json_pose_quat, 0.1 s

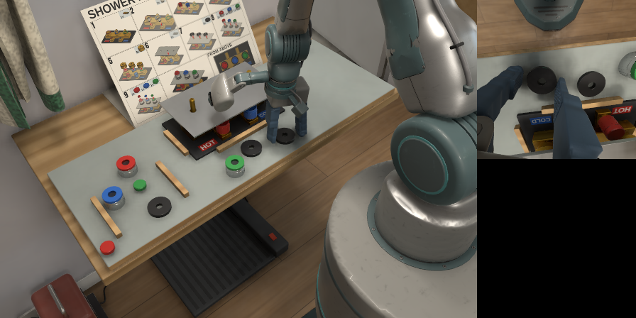R 439 -25 30, 3 7 -100, 34 94 8, 57. Camera -152 469 773, 57 -38 -73, -58 -81 -4
{"arm": {"position": [0.439, -0.025, 0.030], "rotation": [0.010, 0.175, 0.984, 0.039], "gripper": 0.057}}

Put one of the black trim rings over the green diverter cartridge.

{"arm": {"position": [0.438, -0.025, 0.030], "gripper": 0.038}}
